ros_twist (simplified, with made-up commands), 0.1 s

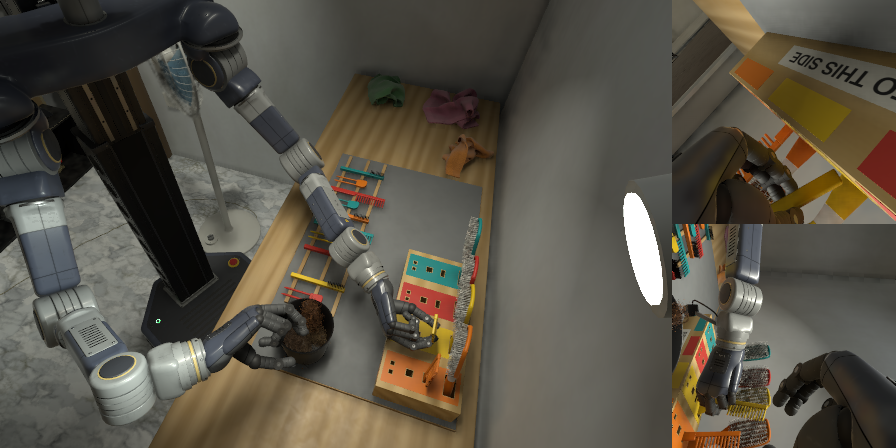R 625 -96 252, 72 51 -47, -37 86 35, 34, tips 15 22 124, 23 71 125, 6 71 125, -10 41 66, -21 39 60. L 768 138 132, 92 40 -2, -38 88 29, 11, tips 15 -34 125, 21 -60 126, 5 -60 126, -10 -40 66, -22 -39 60. Base. Camera 815 -242 850, -40 49 -78, 75 66 4

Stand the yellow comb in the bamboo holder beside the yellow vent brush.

right_twist: {linear: {x: 0.000, y: 0.000, z: 0.000}, angular: {x: 0.00, y: 0.00, z: 0.00}}
right_gripper: {position: 0.034}
right_thumb: {thumb_x: 0.000, thumb_y: 0.000, thumb_z: 0.000}
right_index: {index_x: 0.000, index_y: 0.000, index_z: 0.000}
right_middle: {middle_x: 0.000, middle_y: 0.000, middle_z: 0.000}
right_ring: {ring_x: 0.000, ring_y: 0.000, ring_z: 0.000}
right_little: {little_x: 0.000, little_y: 0.000, little_z: 0.000}
left_twist: {linear: {x: -0.010, y: -0.017, z: -0.016}, angular: {x: 0.00, y: 0.00, z: 0.00}}
left_gripper: {position: 0.000}
left_thumb: {thumb_x: 0.000, thumb_y: 0.000, thumb_z: 0.000}
left_index: {index_x: 0.000, index_y: 0.000, index_z: 0.000}
left_middle: {middle_x: 0.000, middle_y: 0.000, middle_z: 0.000}
left_ring: {ring_x: 0.000, ring_y: 0.000, ring_z: 0.000}
left_little: {little_x: 0.000, little_y: 0.000, little_z: 0.000}
cmd_vel: {linear: {x: 0.000, y: 0.000}, angular: {z: 0.00}}
